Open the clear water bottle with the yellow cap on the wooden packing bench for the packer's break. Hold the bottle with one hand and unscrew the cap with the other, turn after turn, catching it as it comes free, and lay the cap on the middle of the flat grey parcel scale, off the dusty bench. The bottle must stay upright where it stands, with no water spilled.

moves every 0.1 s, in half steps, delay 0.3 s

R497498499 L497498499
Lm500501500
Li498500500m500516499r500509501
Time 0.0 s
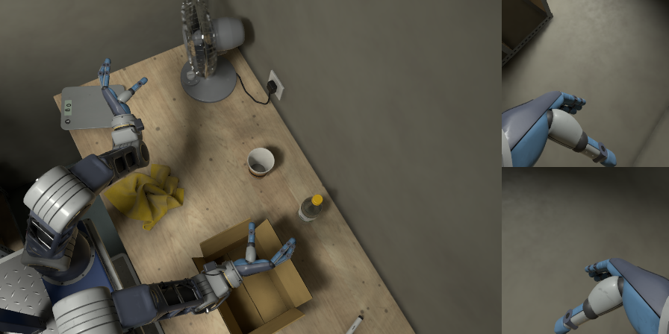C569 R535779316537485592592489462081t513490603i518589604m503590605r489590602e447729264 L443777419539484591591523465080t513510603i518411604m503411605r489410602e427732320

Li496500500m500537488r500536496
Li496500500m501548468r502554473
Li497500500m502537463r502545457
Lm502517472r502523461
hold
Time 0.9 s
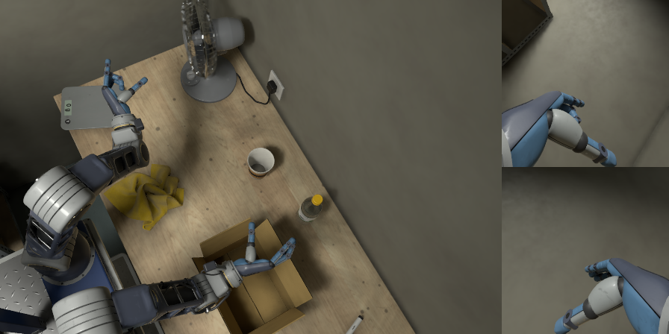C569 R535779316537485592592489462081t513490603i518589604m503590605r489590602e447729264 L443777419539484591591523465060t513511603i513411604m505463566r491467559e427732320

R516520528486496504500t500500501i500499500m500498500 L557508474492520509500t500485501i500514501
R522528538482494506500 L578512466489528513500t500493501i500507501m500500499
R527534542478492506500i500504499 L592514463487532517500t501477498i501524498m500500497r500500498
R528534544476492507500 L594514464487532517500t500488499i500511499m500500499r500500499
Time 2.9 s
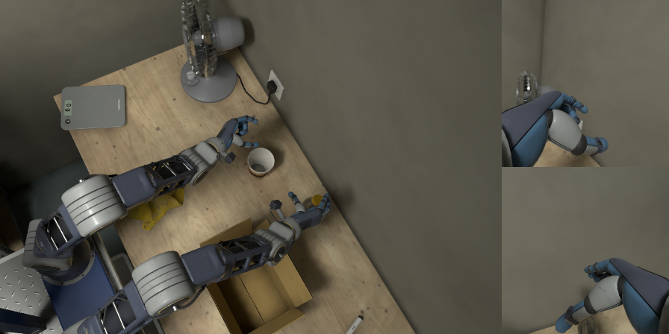C569 R568816352509555583600494494081t513492604i518587605m503587605r489588602e480746283 L532808392588547506499515401034t513493604i513429605m505463563r491466555e444740322

R539530500493476500500 L543532487496540500500
R535534500493476500500 L541532488496540500500e516530567
R531536498495478499500 L541532488494540501500e519536565
R529538497495476499500 L543532487494540501500
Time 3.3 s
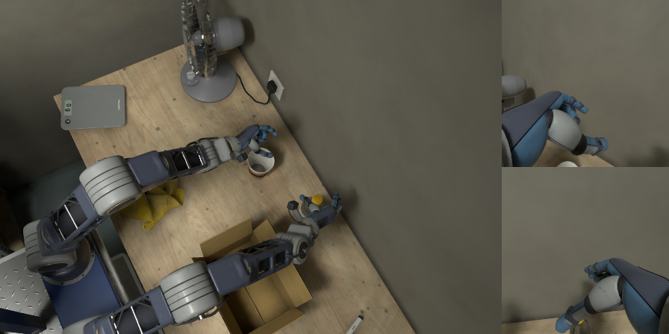C569 R577824353496561579599494509081t513492604i518587605m503587605r489588602e493755278 L544817389584550481472510405034t513493604i513429605m505463563r491466555e449745335

R527540498495476499500 L543532487496540500500
R526542497493476500500 L542532485496540500500
R522544499493476500500 L542532485496540500500
R520544498493478500500 L542532485496538500500
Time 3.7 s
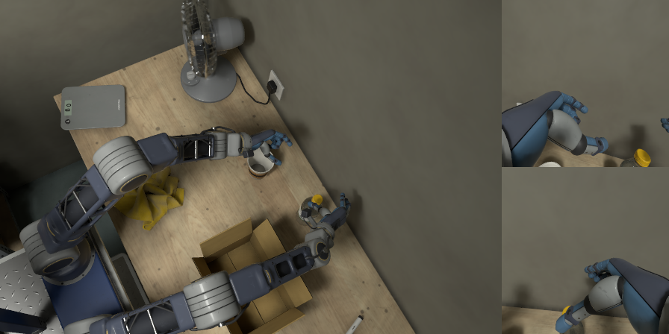C569 R584832353483564575596494526081t513492604i518587605m503587605r489588602e503767278 L553824385574550455446506416034t513493604i513429605m505463563r491466555e453753349

R516546495495478499500 L543534482496538500500
R513546495495476499500 L543534482496540500500
R513548495495476499500 L543534482496540500500
R511546496493478500500 L543534482497538502500
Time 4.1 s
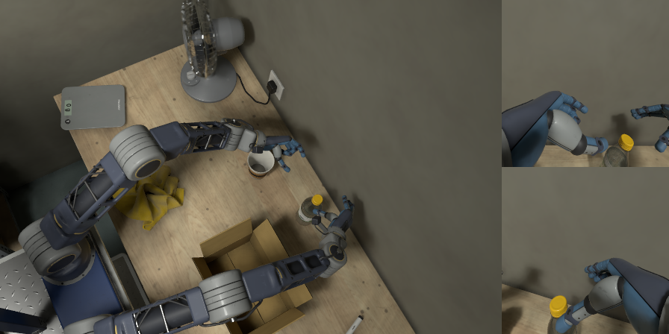C569 R588842352471568568590496543081t513492604i518587605m503587605r489588602e510780281 L563832382558548435424503435034t513493604i513429605m505463563r491466555e459766360

R507544496495480499500 L542532480497534502500
R504540495495484499500 L537528483496528500500
R501532495497490499500 L530524485497518499500
R500522496 L525520483
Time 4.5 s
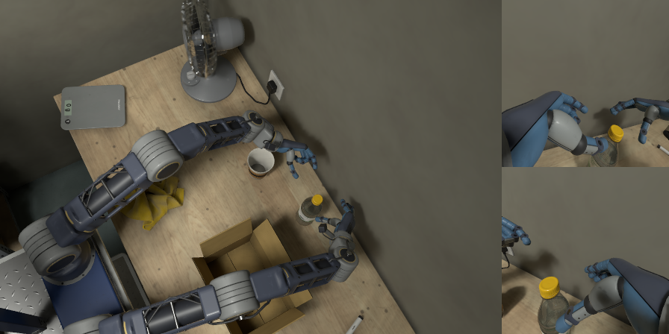C569 R591853351461571558582498558081t513492604i518587605m503587605r489588602e515797283 L572839378537547420409500458034t513493604i513429605m505463563r491466555e468786364

R500512496 L516512488
R499504498
hold
R497498499
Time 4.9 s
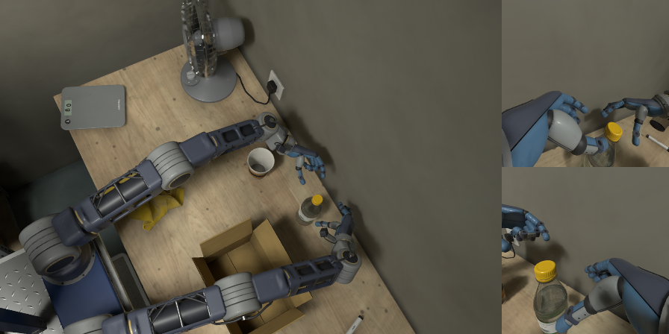C569 R591859350458572556579498561081t513492604i518587605m503587605r489588602e517804283 L577844375530545416406500466034t513493604i513429605m505463563r491466555e473800364

hold
hold
hold
R495494499 L495496499
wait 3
